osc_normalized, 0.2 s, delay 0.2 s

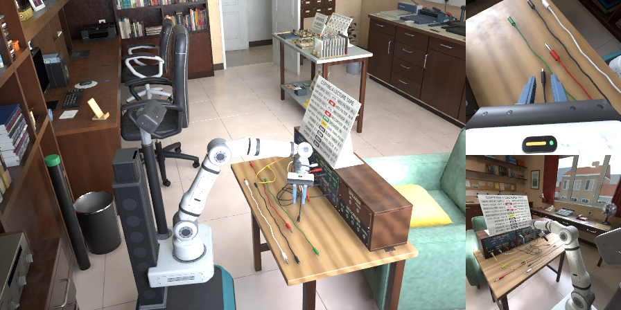R 571 -93 830, -20 -61 -77, -95 31 0, 27. Camera 257 -1567 1862, 3 88 -47, 100 -7 -7

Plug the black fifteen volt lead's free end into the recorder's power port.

[0.000, 0.000, 0.000, 0.000, 0.000, 0.000, 0.51]
